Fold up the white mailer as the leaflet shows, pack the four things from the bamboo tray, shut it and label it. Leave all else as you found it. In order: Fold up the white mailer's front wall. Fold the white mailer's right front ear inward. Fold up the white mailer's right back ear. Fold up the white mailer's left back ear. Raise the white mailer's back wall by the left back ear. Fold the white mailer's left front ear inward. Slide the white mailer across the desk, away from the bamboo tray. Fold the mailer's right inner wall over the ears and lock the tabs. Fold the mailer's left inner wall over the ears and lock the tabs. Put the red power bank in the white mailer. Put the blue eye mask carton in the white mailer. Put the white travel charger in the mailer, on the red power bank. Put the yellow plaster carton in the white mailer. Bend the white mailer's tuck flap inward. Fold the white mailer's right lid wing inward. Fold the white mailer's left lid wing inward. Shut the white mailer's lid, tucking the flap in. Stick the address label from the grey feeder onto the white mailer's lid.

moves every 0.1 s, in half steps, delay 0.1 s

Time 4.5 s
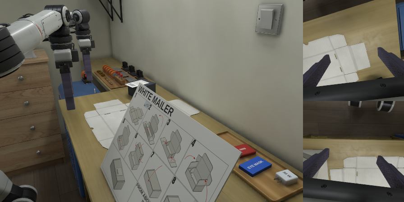C522 R431576441500600500469500595128e425520367 L423581533500600500469500595128e353524558

hold
R500496500 L500496500
R500486500e500486500 L500486500e500486500
R500472500e500472500 L500472500e500470500
R500460500e500462500 L500460500e500462500
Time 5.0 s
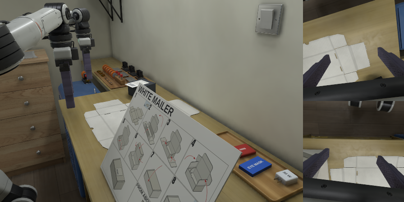C522 R431574441500600500469500595128e425519367 L423580534500600500469500595128e353523558

R500452500e499456502 L500452500e501458498
R500452500e499456502 L500452500e501458498
R500458500e500460500 L500458500e500460500
R500462500e500462500 L500462500e500460500
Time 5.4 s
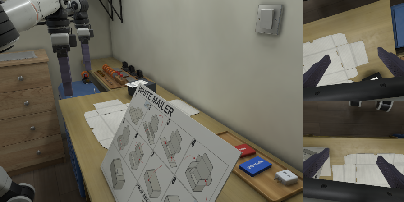C522 R431563441500600500469500595128e425510367 L423568534500600500469500595128e353514558

R500462500e500462500 L500464500e500462500
R500462500e500462500 L500462500e500462500
R500462500e500462500 L500462500e500462500
R500464500e500462500 L500462500e500462500
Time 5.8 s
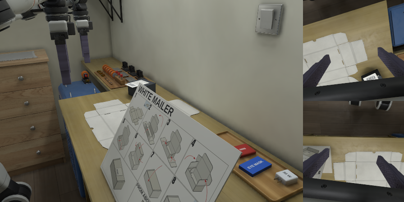C522 R431554441500600500469500595128e425501367 L423560534500600500469500595128e353505558

R500466500e500464500 L500464500e500464500
R500466500e500464500 L500466500e500466500
R500466500e500464500 L500466500e500466500
R500466500e500466500 L500466500e500464500
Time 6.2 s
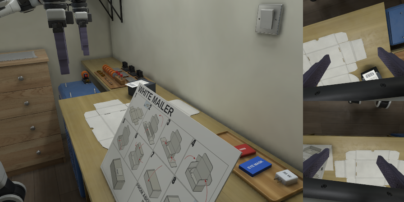C522 R431546441500600500469500595128e425493367 L423552534500600500469500595128e353497558

R500472500e501470498 L500474500e499468502
R500486500e501478498 L501486498e501478503
hold
hold
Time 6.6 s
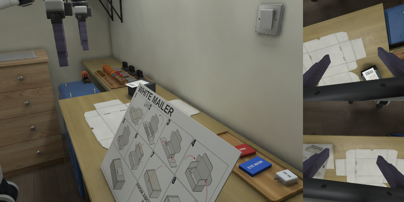C522 R431542441500600500469500595128e425486367 L423547533500600500469500595128e353490558

hold
hold
hold
R500498500 B500500497
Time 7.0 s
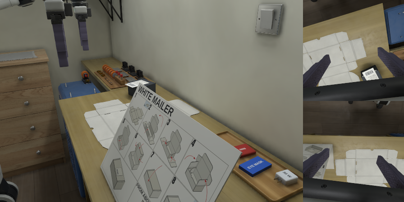C522 R431542441500600500469500595128e425486367 L423547533500600500469500595128e353490558

B501500488
B503500476
R501500498 B505500465
B506500455
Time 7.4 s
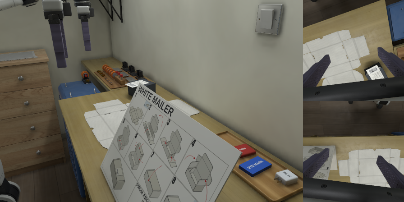C522 R432542435500600500474500597128e423486363 L429547528500600500474500596128e358490557

R501500498 L501500498 B507500446
R499500497 B507499438
L501500498 B508499432
B509499427
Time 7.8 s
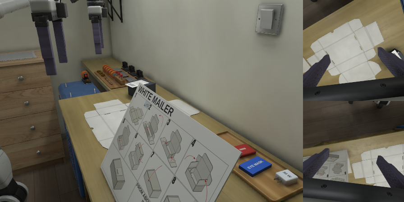C522 R434542416500600500491500600128e414486348 L447547508500600500491500600128e381490550

L502500499 B509500425
R500500500 B509500424
B509499425
L498498500 B509499428
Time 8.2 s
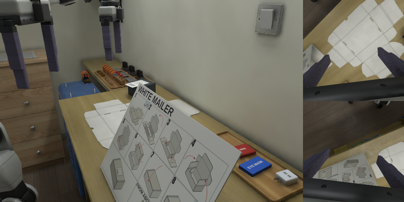C522 R431542391500600500515500599128e396486330 L466547478500600500514500599128e411490533

B508499433
B507500439
L500500502 B507500447
L500500502 B506500457
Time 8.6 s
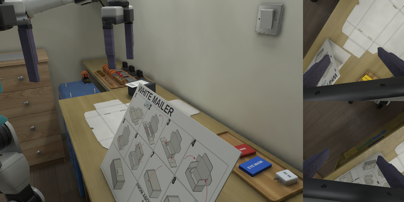C522 R425542373500600500532500595128e376486317 L475547451500600500532500595128e434490513

B504500467
L500500502 B502500478
R500498502 L499498504 B501500490
B506500498
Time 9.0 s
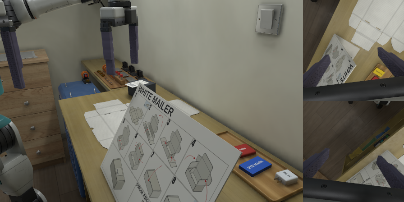C522 R420542362500600500543500590128e365486312 L478547435500600500542500591128e444490501

R503500503 L500500502 B518500501
B533500501
R505504497 B546500501
B553500500
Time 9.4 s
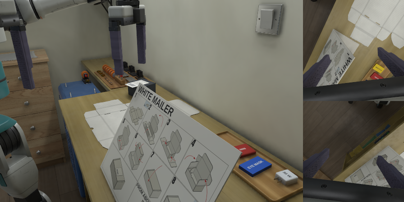C522 R429541358500600500542500591128e372486309 L487547431500600500542500591128e450490498

B556500500
B553500501
B544500501
B532500500
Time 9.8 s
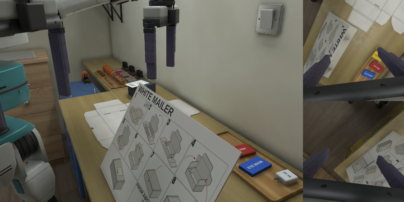C522 R452542348500600500542500591128e394486299 L509547421500600500542500591128e472490488

B517500500
B504500504
B500500514
B502500528
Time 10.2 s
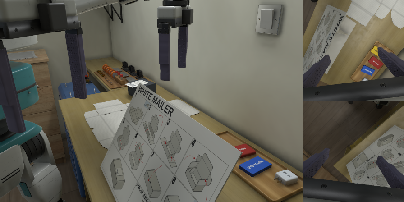C522 R458542346500600500541500591128e403486295 L515547420500600500541500591128e480490485

L503502504 B505500542
R504502501 B507500554
B508501562
B509501568
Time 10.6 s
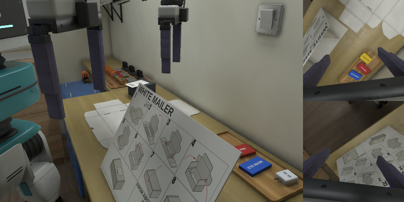C522 R469542358500600500528500596128e419486299 L515547439500600500528500596128e472490497

L500500502 B509500571
R502500500 B509500570
B508500565
B507501558
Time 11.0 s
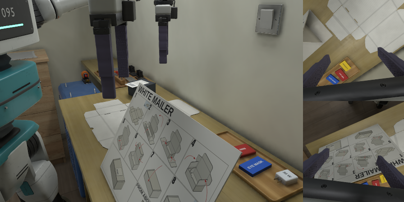C522 R481542377500600500510500600128e446486311 L510547465500600500509500600128e456490516

B506501548
L500500498 B504500536
R499500498 B502500522
B501500508
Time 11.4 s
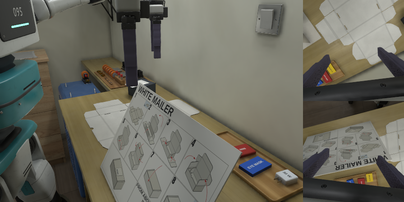C522 R488542394500600500493500600128e464486323 L503547486500600500493500600128e442490527

L501500496 B501500501
R501500498 B500500501
L500500500 B500500504
B501500506
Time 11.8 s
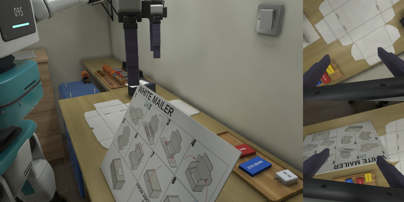C522 R488542395500600500492500600128e465486324 L503547487500600500492500600128e440490527

B501500507
B501500508
B501500509
B501500511
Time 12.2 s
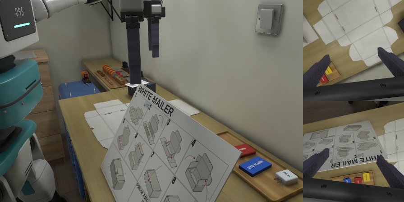C522 R489542398500600500490500600128e467486326 L501547490500600500490500599128e438490529

B502500512
B502500513
B502500514
B501500515
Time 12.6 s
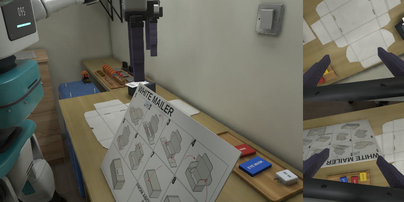C522 R490542402500600500486500599128e471486330 L499547495500600500486500599128e435490531

B502500515
B502500516
B502500517
B502500517
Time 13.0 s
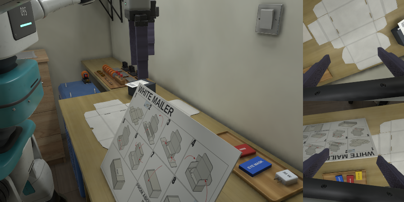C522 R491542407500600500481500598128e476486334 L495547500500600500481500598128e430490533

B502500517
B502500517
B502500517
B502500517
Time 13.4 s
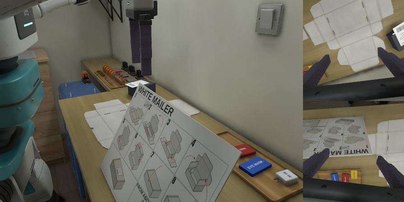C522 R492542413500600500476500597128e481486339 L491547506500600500476500597128e424490536

B502500517
B502500516
B502500515
B502500515
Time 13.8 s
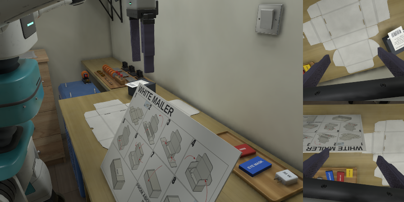C522 R493542419500600500471500596128e485486345 L487547512500600500471500596128e418490538

B502500515
B502500514
B501500512
B501500511
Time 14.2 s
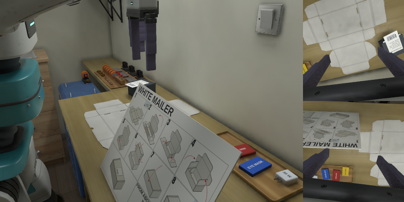C522 R493542424500600500467500594128e489486350 L484547517500600500467500594128e413490540

B501500510
B501500509
B501500507
B501500506
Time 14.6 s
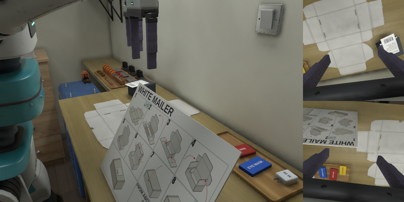C522 R493542428500600500464500593128e491486353 L481547520500600500464500593128e410490541

B501500505
hold
B500500501
hold
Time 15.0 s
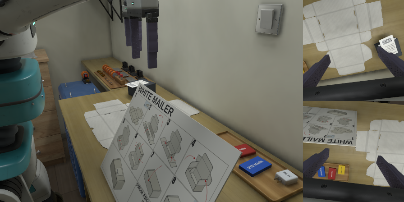C522 R494542429500600500463500593128e493486355 L480547521500600500463500593128e408490542

hold
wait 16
B500500501
B500500511
B500500528
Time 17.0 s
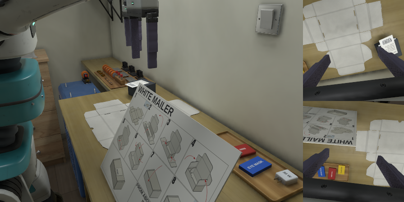C522 R493542429500600500463500593128e493486355 L480547521500600500463500593128e408490542

L498500503 B500500543
R498500503 B500500548
B500500542
B500500527
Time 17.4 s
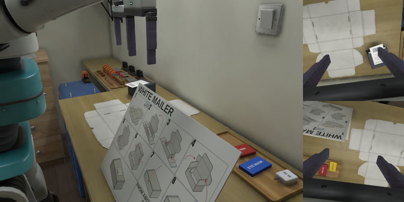C522 R491542442500600500453500588128e499486368 L467547532500600500452500588128e393490543

hold
R503500497 L503500497
hold
hold
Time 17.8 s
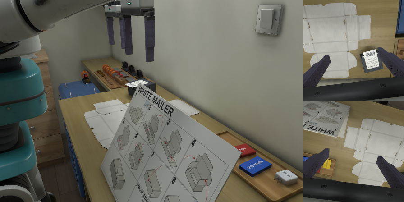C522 R489542447500600500449500586128e501486374 L461547535500600500448500586128e387490544

hold
hold
hold
R469538512500476500460 L500500500500500500460
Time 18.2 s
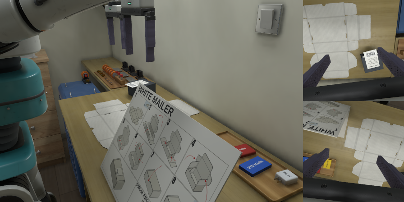C522 R490542447500600500449500586128e501486373 L461547535500600500448500586128e387490544

R439574527500452500460 L500500500500500500460
R427586533500444500460 L500500500500500500460
R429584532500444500500 L500500500
R429586529500446500460 L500500500500500500460
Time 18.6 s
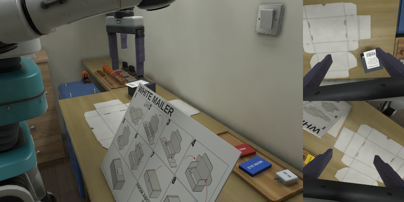C522 R477557452500600500423500563100e501492380 L461547535500600500448500586107e387490544

R427586530501446501460 L500500500500500500460
R429584532501446501460e487536557 L500500500500500500460
R429584532501446501460 L500500500500500500460
R429584532500444500460 L500500500500500500462
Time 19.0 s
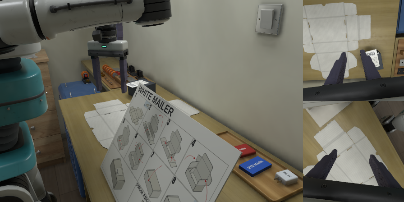C522 R461576459500600500403500526075e500501393 L461547535500600500448500586027e387490544

R430584530500444500460
R430584530501446501460
R429586532503446500460
R429586532503446500460
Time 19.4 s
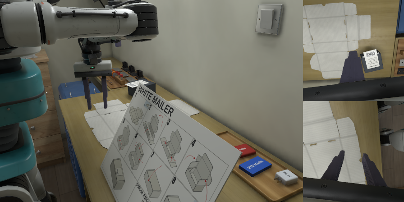C522 R447593465500600499401500488048e493512408 L461547535500600500448500586000e387490544

R434578529501450501473
R461546518501468501500
R487514505
hold
